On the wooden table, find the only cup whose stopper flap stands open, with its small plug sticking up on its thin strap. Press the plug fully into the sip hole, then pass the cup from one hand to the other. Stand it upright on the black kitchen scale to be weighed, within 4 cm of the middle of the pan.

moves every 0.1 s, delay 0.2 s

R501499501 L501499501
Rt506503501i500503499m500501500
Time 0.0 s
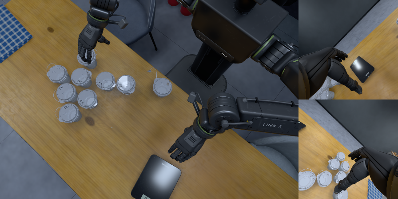C576 R452661334500600500432500426081t513490603i518589604m503590605r489590602l476588586e472631426 L523661257500600500568500573080t513510603i518411604m503410605r489410602l476412586e616619269

Rt531522501i501508497m500508499r500503499
Rt549548489i503521488m500521494r499511496l498504498
Rt542569472i504526481m500528489r497523487l495508494
Rt509575461i504523481m500525486r496526483l492513488
Rt489553469i502512488m500518487l492512488
Rt482527484i501504496m501508493l495506494
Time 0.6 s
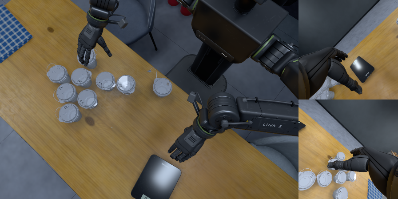C576 R452661335500600500432500426055t566545588i521611591m503615598r488607594l473592583e472631426 L523661257500600500568500574080t513510603i518411604m503410605r489410602l476412586e615619269

Rt490508497i499500501m500501499r500503497l498503497
Rt495496505i494480515m500478513r500492507l499499501
Rt493483510i492451523m499439513r502454517l501481510 L502500500
Rt485471509i494433517m501418484r505422498l509447506
Rt475463500i498447506m502437461r506428464l513437481
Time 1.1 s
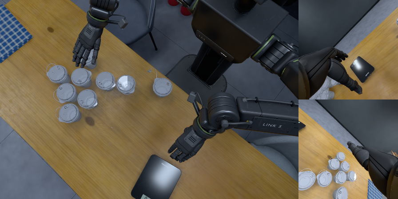C576 R452661335500600500432500426015t549582568i518607595m503613598r486615589l468599577e472631427 L523661257500600500568500574080t513510603i518411604m503410605r489410602l476412586e615619269

Rt477469494i500471498m502472462r504460456l510456464
Rt485480495l507484471
Rt493492498i500496499
Rt496497498i500497499r500500497l501500496
R506506501499498499500t497498498i500496499l500501497
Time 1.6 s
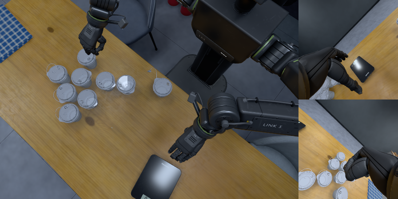C576 R452661335500600500432500426000t521540569i514545606m505537563r492533557l481532554e472631427 L523661257500600500568500574080t513510603i518411604m503410605r489410602l476412586e616619269

R513516503498495496500
R522531506496490493500
R531544508495485489500t500499500
R537554511494482487500i500499500
R541559511493481485500
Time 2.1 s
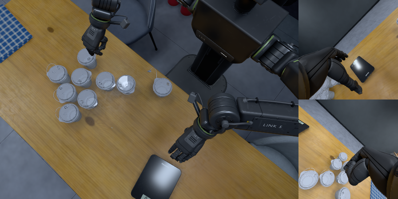C576 R456666335504600498437501422000t518538567i514541605m505537563r492533555l481533551e471637430 L523661257500600500568500574080t513510603i518411604m503410605r489410602l476412586e616619269

R542561512493480485500
R543562511493480484500
R543563511493480485500
R543563511493481485500e503538516
R543562511493482486500
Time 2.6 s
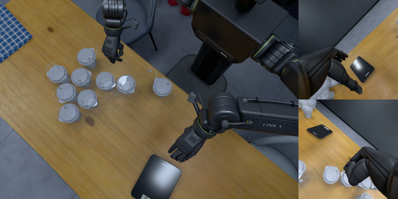C576 R472690339524597493459504409000t518537567i514540605m505537563r492533555l481533551e470653439 L523661257500600500568500574080t513510603i518411604m503410605r489410602l476412586e616619269

R541561511494483487500
R536554510495486489500
R530544508496489491500
R521530506497493494500
hold
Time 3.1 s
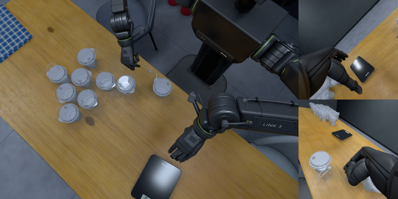C576 R487713343542590494482501402000t518537567i514540605m505537563r492533555l481533551e471663443 L523661257500600500568500574080t513510603i518411604m503410605r489410602l476412586e616619269

R506507502
hold
hold
hold
hold
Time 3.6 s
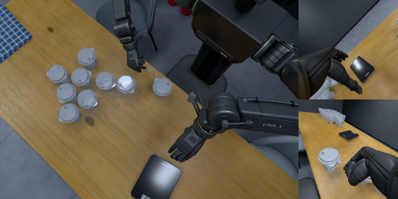C576 R491719344546588494487500401000t518537567i514540605m505537563r492533555l481533551e471664443 L523661257500600500568500574080t513510603i518411604m503410605r489410602l476412586e616619269

hold
R502499500
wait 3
R509500494
R517501488499498501500e491499485 Le498500500
R525497484495494504500e489501482
R529493483491489507500e490501483
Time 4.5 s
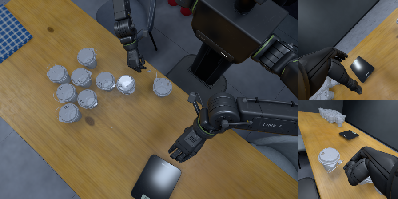C576 R492719343546588494487500401000t518537567i514540605m505537563r492533555l481533551e470664441 L523661257500600500568500574080t513510603i518411604m503410605r489410602l476412586e616619269

R532490483488485510500e490499482
R535491483486483511500e490496476
R536497483486481512500
R536503483486481512500
R534509484486481512500
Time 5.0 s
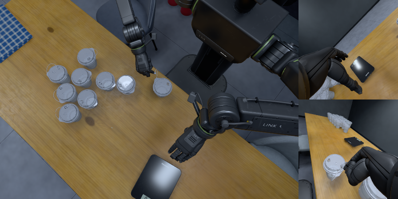C576 R505716336537592489506485401000t518537567i514540605m505537563r492533555l481533551e466663433 L523661257500600500568500574080t513510603i518411604m503410605r489410602l476412586e616619269

R532514485486482511500
R529520487489486509500
R526524489492491506500e492517470 Le499499500
R520521492e495518477
R515516494
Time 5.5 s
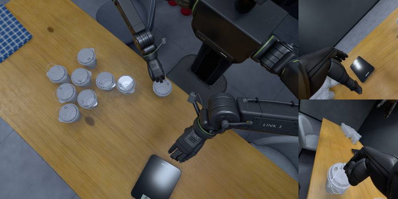C576 R515721330527594481529473408000t518537567i514540605m505537563r492533555l481533551e462666421 L523661257500600500568500574080t513510603i518411604m503410605r489410602l476412586e616619269

R508510497499499500500
R504507499
R502507500
R501508501
R501507500
